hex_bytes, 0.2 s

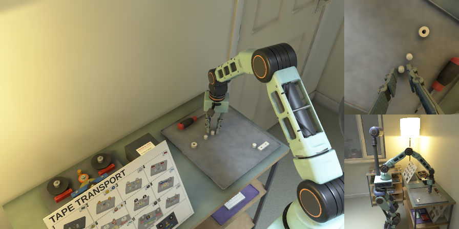R 174 1015 963, 0 100 1, -99 0 11, 26. Base. Camera 1056, 0 70 72, 100 0 0

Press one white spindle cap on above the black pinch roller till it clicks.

80380285B800800800D09800800800
